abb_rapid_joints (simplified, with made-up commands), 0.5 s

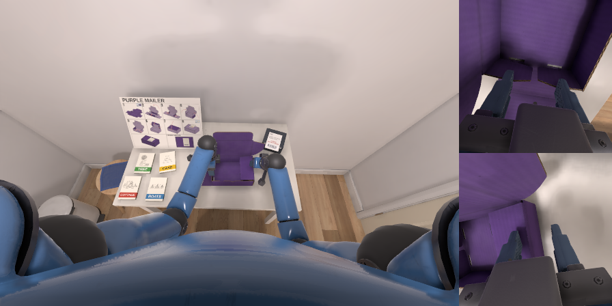R joints -8 -3 99 9 -71 8, 504 -127 889, 41 20 -89, 2 -98 -21, 46. L joints -16 10 86 0 -96 -73, 484 102 879, 1 0 -100, -100 -3 -1, 63. Torso joints 790. Base. Camera 94 1 1699, 50 1 -86, 3 -100 0
T_ROB_R: MoveAbsJ [-7.7,-3.0,99.3,8.5,-70.7,7.9], v10, fine, tool0;
T_ROB_R: g_MoveTo 45.7;
T_ROB_L: MoveAbsJ [-15.7,10.1,86.1,-0.1,-95.8,-72.9], v10, fine, tool0;
T_ROB_L: g_MoveTo 63.0;
Set_torso [789.6];
Set_base [0.0,0.0,0.0];

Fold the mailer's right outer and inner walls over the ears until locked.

T_ROB_R: MoveAbsJ [-20.2,-5.4,93.8,-10.9,-56.0,22.6], v200, fine, tool0;
T_ROB_R: g_MoveTo 23.6;
T_ROB_L: MoveAbsJ [-15.5,10.4,84.6,0.1,-95.0,-73.1], v20, fine, tool0;
T_ROB_L: g_MoveTo 63.4;
Set_base [0.0,-0.1,0.0];
